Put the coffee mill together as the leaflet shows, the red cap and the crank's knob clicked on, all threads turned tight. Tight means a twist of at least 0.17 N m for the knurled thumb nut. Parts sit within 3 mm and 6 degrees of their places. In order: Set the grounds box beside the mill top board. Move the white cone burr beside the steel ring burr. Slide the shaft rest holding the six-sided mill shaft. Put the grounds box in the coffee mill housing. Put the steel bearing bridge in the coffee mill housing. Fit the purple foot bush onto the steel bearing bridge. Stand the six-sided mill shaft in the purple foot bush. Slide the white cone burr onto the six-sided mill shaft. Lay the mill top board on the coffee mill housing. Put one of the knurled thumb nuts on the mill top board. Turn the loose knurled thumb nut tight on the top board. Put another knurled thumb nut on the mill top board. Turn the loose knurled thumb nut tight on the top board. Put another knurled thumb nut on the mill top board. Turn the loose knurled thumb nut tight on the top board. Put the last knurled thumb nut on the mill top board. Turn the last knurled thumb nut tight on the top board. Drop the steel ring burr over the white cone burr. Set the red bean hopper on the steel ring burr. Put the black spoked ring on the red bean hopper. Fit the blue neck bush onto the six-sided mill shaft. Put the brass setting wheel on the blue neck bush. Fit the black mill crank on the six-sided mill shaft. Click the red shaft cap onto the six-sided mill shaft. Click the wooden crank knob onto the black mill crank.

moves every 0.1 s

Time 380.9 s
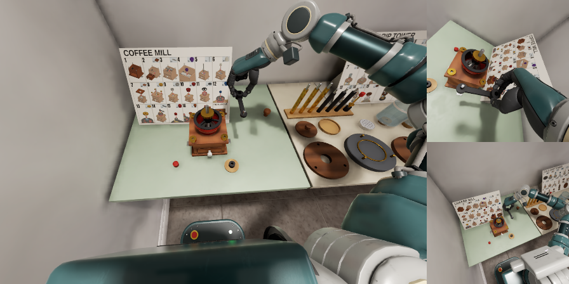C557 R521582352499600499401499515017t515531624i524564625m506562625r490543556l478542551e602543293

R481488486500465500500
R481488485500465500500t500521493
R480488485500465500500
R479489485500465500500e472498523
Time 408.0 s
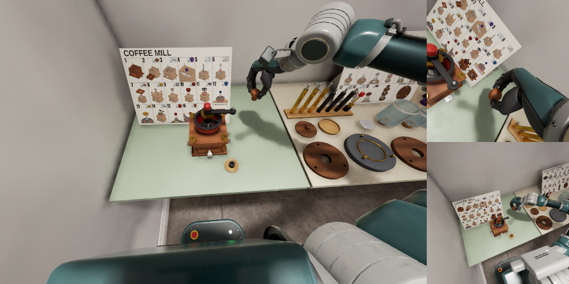C557 R532578348499600500457499590023t515528624i523567626m506566625r490543556l478541551e610533278

R456478465499489500500e490481507
R459484468499492501500
R467491474500494501500
R479497484
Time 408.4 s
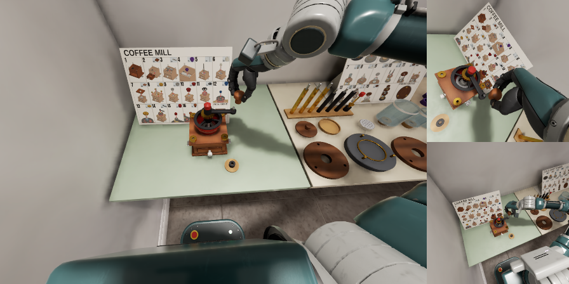C557 R518571337499600499447500585023t515528624i523567626m506566625r490543556l478541551e606526281

R490502493500498500500
hold
R499502499
hold
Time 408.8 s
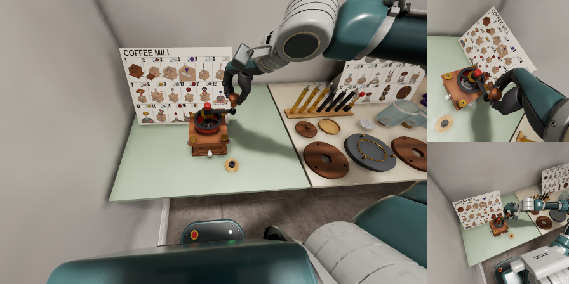C557 R514572334499600499445500583023t515528624i523567626m506566625r490543556l478541551e605526283

hold
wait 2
R500503499
R500506499
R500506498
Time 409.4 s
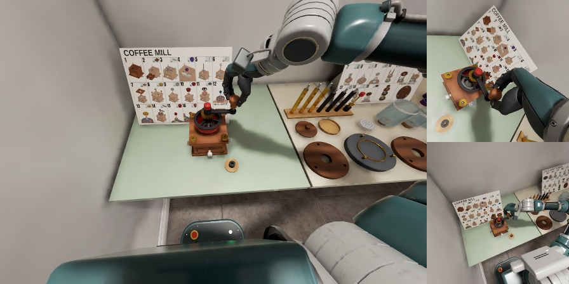C557 R515574334499600499445500583023t515528624i523567626m506566625r490543556l478541551e605526283

R499504499
R499503499
R499503499
R499503498
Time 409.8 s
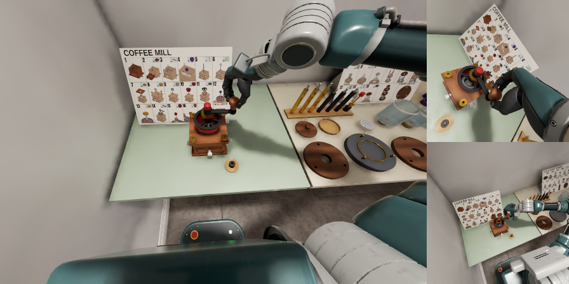C557 R515575334499600499445500583023t515528624i523567626m506566625r490543556l478541551e605527283

R499503499
R499502499
hold
hold
Rt502523493i499486496m500488496
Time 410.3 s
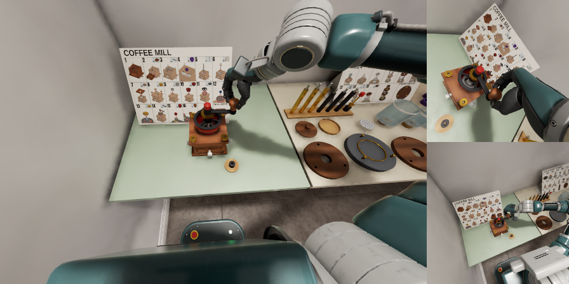C557 R515576334499600499445500583023t515528624i523567626m506566625r490543556l478541551e606528283

R499500499t503531488i498482494m500484494
R499503499t503532487m499484493
R499506499t503534487i497482494m499484493
R499507499
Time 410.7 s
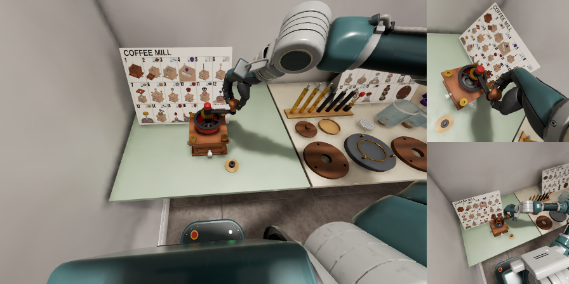C557 R515577334499600499445500583023t514528624i524566625m506566625r490543556l478541551e606528283

R499508499
R499508498
R499510498t506534486
R499513499
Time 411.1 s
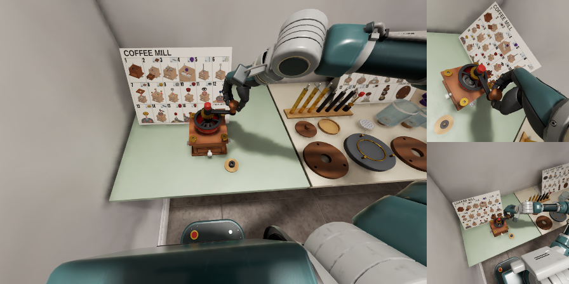C557 R515579334498600500445499583022t512528624i524565625m506566625r490543556l478541551e606529284

R499515499e501502500
hold
hold
hold
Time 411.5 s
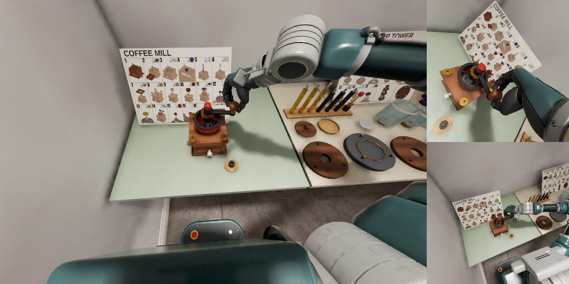C557 R515580335498600501445498584022t512527624i524564625m506565624r490543556l478541551e606529284

R498503498
R498497498
R498494498
R498492498
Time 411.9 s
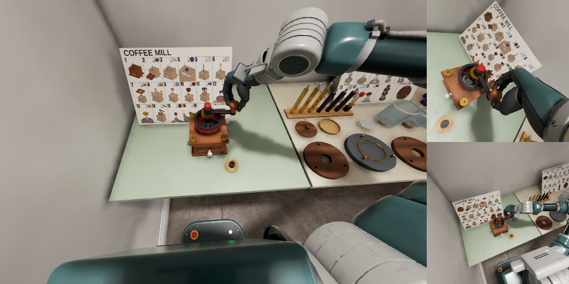C557 R515578334498600499445500583022t512527624i525564625m506565625r490543556l478541551e606528283

R498493498
R499494499
hold
hold
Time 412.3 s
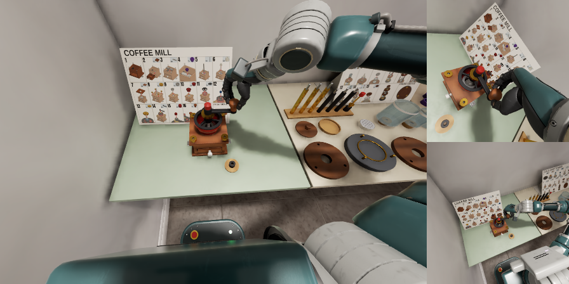C557 R515577334499600499445500583022t513528624i525565625m506566625r490543556l478541551e606527283

R499498499
hold
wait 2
R499500500t504528489i497486495m500486494
R498501502t503525492i497488496m500488495
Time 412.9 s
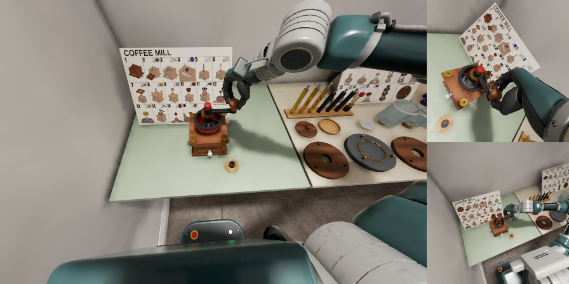C557 R515576334499600499445500583022t513528624i525565625m506566625r490543556l478541551e605527283

R498502501t503522493i498489497m500489496
R498501500t503520494i498490497m499490496
Rt504519495
Rt503515496i498492498m500491497
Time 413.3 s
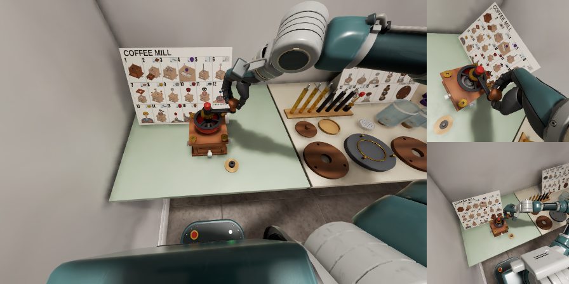C557 R514577335499600499445500583023t512527624i524565625m506566625r490543556l478541551e605527284

hold
Rt503516496
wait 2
R499499499t502508499i499496499m500496499
R499498499t500501500i500501500m500500501
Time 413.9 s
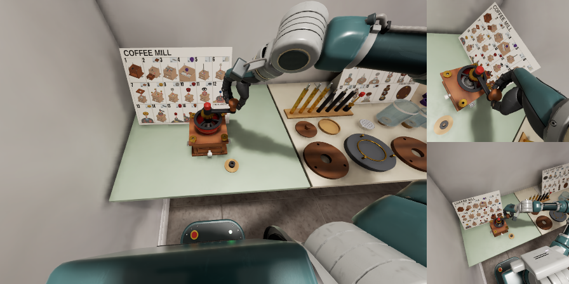C557 R514577335499600499445500583025t512526625i524565626m507566625r490543556l478541551e605527284

Rt500499500m500501500
R499497499t500499500i500502500m500502500
R499493499t500498499i500502500m500502499
R499488499t500498500i500503500m500503500
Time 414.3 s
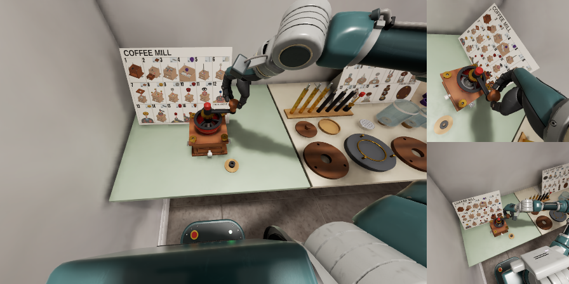C557 R514575335499600499445500583029t512524624i524567626m507569625r490543556l478541551e605527283

R499486499t501495500i500506500m500505500r500500503l500499502
R499487499t502496500m500504500r500499504l500498505
R499492499t502498500r500496505
Rt502500500i499501500r500498505
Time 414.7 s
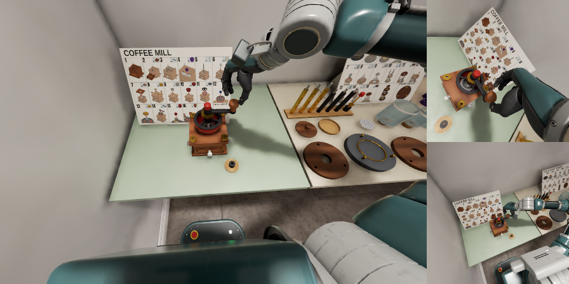C557 R514571335499600499445500583038t514520624i524573626m507573625r490540561l478539556e605526283

Rr500500504l501500502
Rr500501503
R498500498t501504500i500496500m500497500r500500503l501500503
R495500498t500509500i500490500m500491500
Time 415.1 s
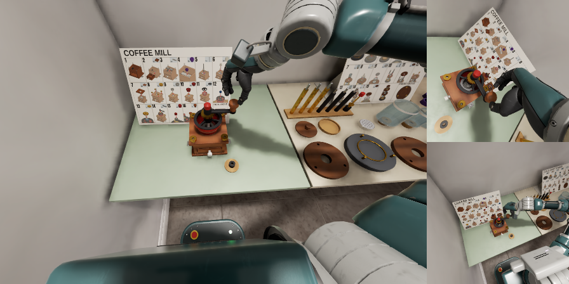C557 R514571335499600499445500583036t515521625i524572626m507572625r490541565l479539558e605526283

R490500498500500499500t500513500i500487500m500488500
R484499498t500512500i500488500m500488500e489490509
R479499498t500504500m500494500e486488511
R476499497t500504500m500495500
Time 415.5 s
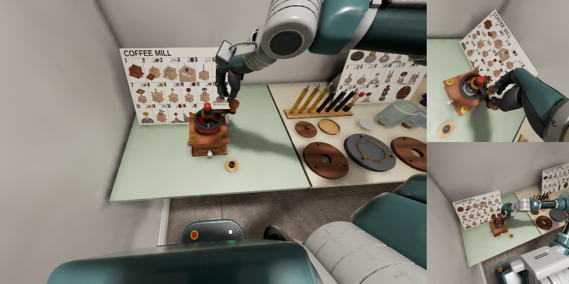C557 R507571334499600499445500583009t515534625i524558626m507559626r490540566l479539559e600522287

R474500497t501511497i499493498m499494498r500500499l500500499
R473500497t500502500i500500499m500498500r499500500l500500501
R474501497t500500501i500501500
R479502497t500496501r500500501l500500501
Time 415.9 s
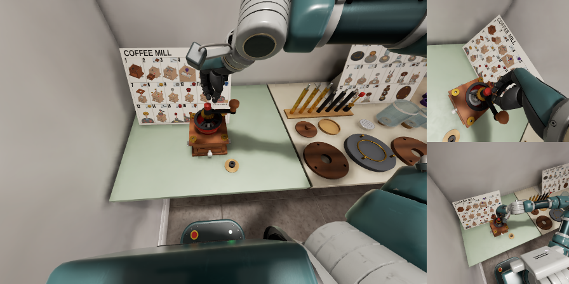C557 R497571334500600499445500583004t515537625i523556625m507556625r490540566l479539560e592518293

R484503497t500499500m500501500
R491504498
R496505499
R499507499e499500500
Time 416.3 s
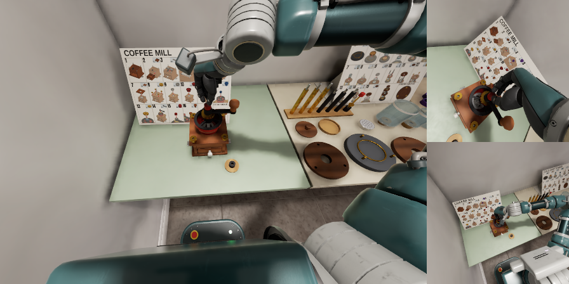C557 R494573333499600499445500583005t515537624i524557626m506557625r490540566l479539560e589517296

R499508499
R499509498500500500500
R499510498
R500513498
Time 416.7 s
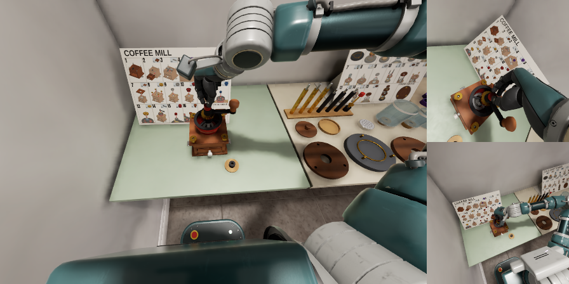C557 R494575334499600500445499583005t515536624i524557626m506555623r490540566l479539560e589518296

R500516498m500502502
Rm500503503
Rm500503504
Rt501507498i500497499m500502502r500500499l500500499
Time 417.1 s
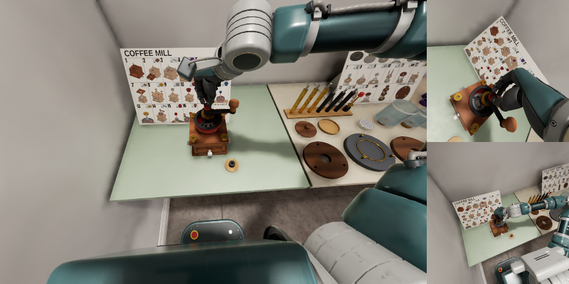C557 R494575335499600501445498583005t515536624i524557626m506555623r490540566l479539560e589518297

R501513498t501508498i499496499r500500498l500500498
R501505498r500500497l500500497
R500495498r500500497
R500494498m500500501
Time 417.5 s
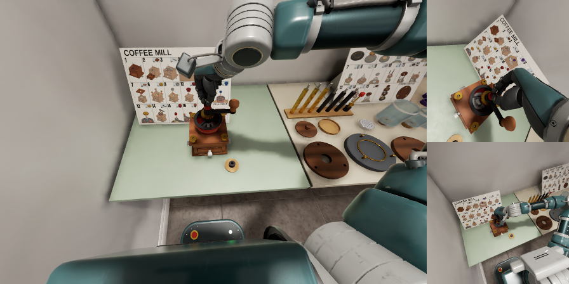C557 R494574334500600499445500583000t516541623i523554625m506557624r490540563l478539557e589518296

Ri500498499m500499500
Rt499495502i501503501m500500501r500500502l500500502
hold
Rt499492501i501506501m500503501r500500502
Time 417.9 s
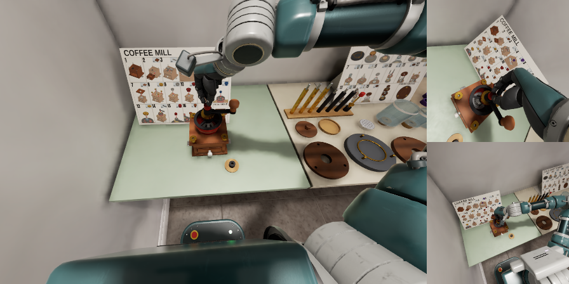C557 R494574333499600499445501583004t515538625i524556626m506557625r490540565l478539559e589517296

R499498500t500489500i500510500m500508500r500500502l501500501
R499497500t500486500i500514500m500513500
R499495499t500487500i500512500m500512500
R499493499m500508500
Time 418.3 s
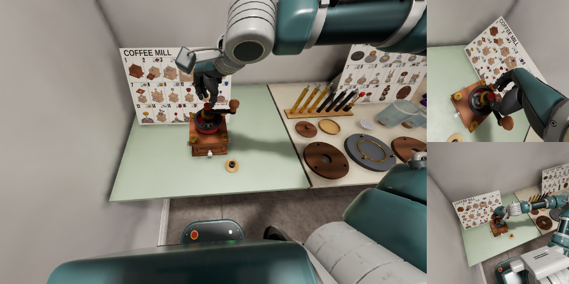C557 R494572333499600499445500583032t515523624i524570626m506570625r490540566l479539559e589517295

R499488500i500503500
R498483504
R498482511e496493499
R497485517
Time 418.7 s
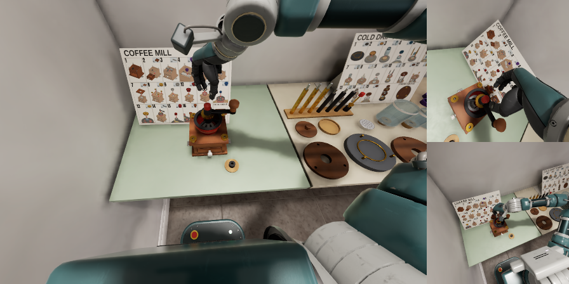C557 R494567336500600499445501583036t515521624i524572626m506572625r490540566l479539559e588515295

R498491514
R498496507
hold
hold
R499499499
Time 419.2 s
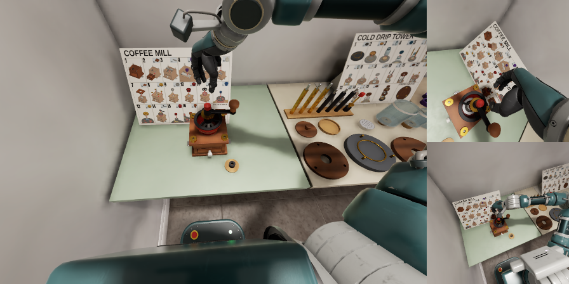C557 R494564340499600499445501583036t515521624i524572626m506572625r490540566l479539559e587515296

hold
hold
hold
R499490499t500495500i500505500m500505500
R499480499t500490500i500511500m500511500
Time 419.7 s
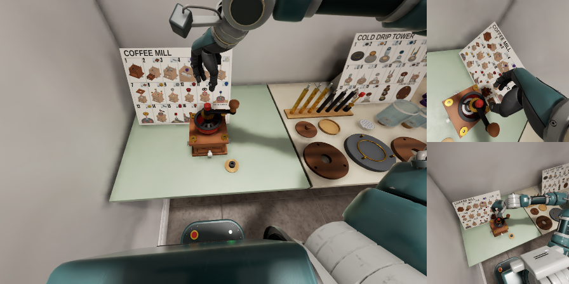C557 R494562340499600499445500583041t515519624i524575626m506575625r490540566l479539559e587514295

R499470499t500485500i500515500m500515500
R499468498t501487500i500512500m500512500
R499472499e497490495
R499480499
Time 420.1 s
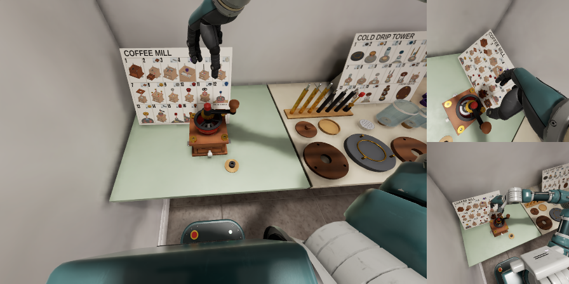C557 R494551340499600499445500583068t515505624i524588626m506588625r490540566l479539559e586511294

R499489499t500499500
R499494499
hold
hold
